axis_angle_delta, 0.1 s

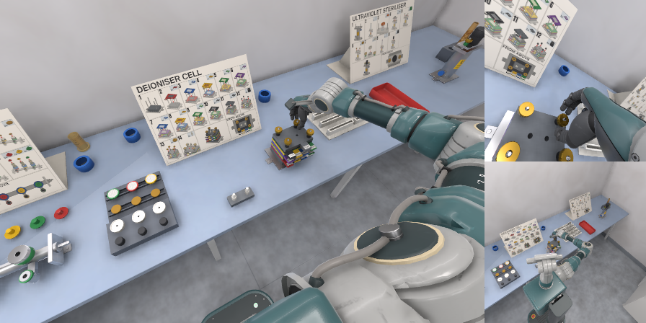R 545 -477 133, 0 -1 -100, 96 -26 0, 34, tips 15 22 124, 24 72 125, 7 71 126, -10 40 66, -21 39 60. Base. Head -27 55. Camera 117 -39 714, 51 -26 -82, -45 -89 0

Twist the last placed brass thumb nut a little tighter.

position: 0.0 0.0 0.0; gripper: 2.8; thumb: 0.0 0.5 0.0; index: 0.0 -0.5 0.0; middle: 0.0 -0.6 -0.1; ring: 0.0 0.0 0.0; little: 0.0 0.0 0.0
base: 0.0 0.0 0.0
